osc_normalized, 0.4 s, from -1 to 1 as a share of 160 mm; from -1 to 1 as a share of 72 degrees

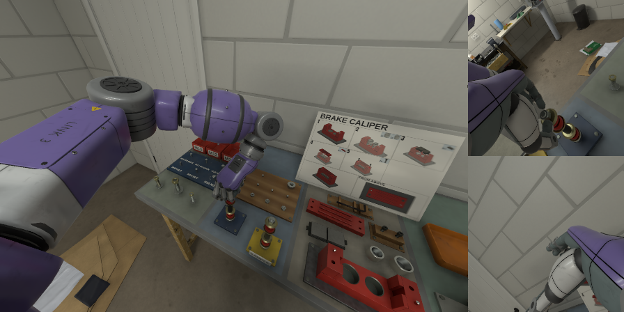R 459 -226 468, 37 92 -9, 91 -35 21, 96, tips 15 -12 123, 21 106 124, 4 106 125, -13 107 122. L 408 133 146, 0 0 -100, 88 -47 0, 12, tips 17 -27 107, 17 -66 108, 6 -44 71, -10 -40 64. Base. Camera 141 28 523, 73 26 -63, 33 -94 0

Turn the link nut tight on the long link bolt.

[0.000, 0.000, 0.000, 0.000, 0.000, 0.000, -1.00, 0.000, 0.000, 0.000, 0.000, 0.000, 0.000, 0.000, 0.000, 0.000, 0.000, 0.000, 0.000, 0.006, -0.007, 0.000, 0.002, -0.001, 0.593, 0.75, 0.000, 0.000, 0.000, 0.001, 0.007, 0.000, 0.000, -0.001, 0.006, 0.000, 0.000, 0.000, 0.000, 0.000, 0.000]
